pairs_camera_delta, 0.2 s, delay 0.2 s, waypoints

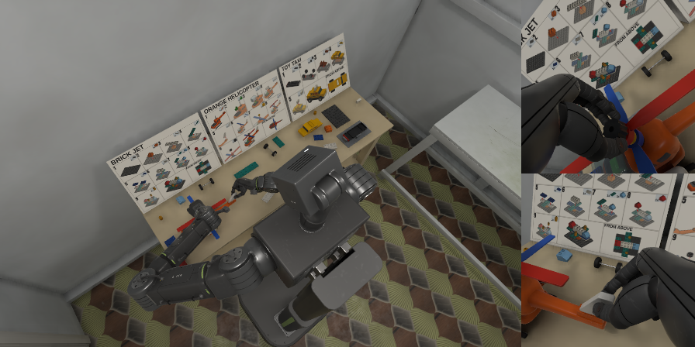R -112 92 1405, -53 70 49, -61 -71 35, 0, tips 13 30 104, 14 46 106, 6 38 52, -9 36 47, -18 35 43. L -240 159 1326, -6 44 89, 61 72 -32, 21, tips 13 -19 105, 20 -52 106, 5 -54 106, -8 -34 55, -18 -33 50. Base. Camera 1404, 2 -46 -89

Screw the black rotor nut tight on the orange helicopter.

R: position x=+0 y=+1 z=+0 rotation rx=-0.2 ry=-0.2 rz=-0.2 grip=+1 thumb thumb_x=+1 thumb_y=+11 thumb_z=-4 index index_x=+2 index_y=-11 index_z=-4 middle middle_x=+0 middle_y=+0 middle_z=+0 ring ring_x=+0 ring_y=+0 ring_z=+0 little little_x=+1 little_y=-1 little_z=+1 | L: position x=+0 y=+0 z=+0 rotation rx=-1.3 ry=+10.0 rz=+19.7 grip=-18 thumb thumb_x=+1 thumb_y=-17 thumb_z=-5 index index_x=-1 index_y=+5 index_z=-3 middle middle_x=+0 middle_y=+8 middle_z=-3 ring ring_x=-1 ring_y=+0 ring_z=-2 little little_x=+1 little_y=-1 little_z=-2 | base forward=+0 left=+1 turn_left=+0.0
